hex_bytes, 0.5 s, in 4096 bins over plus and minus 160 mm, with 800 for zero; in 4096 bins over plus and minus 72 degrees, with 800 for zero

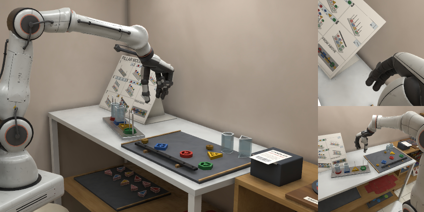R -19 388 1762, 0 100 3, 61 -2 80, 65, tips 21 24 177, 34 110 178, 9 109 178, -14 57 94, -30 55 84. Base. Camera 1350, 0 24 97, 100 0 0

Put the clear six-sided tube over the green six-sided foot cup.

21276B7EA7F58007EC86C800800800800800800800800800800800800800800800800800800
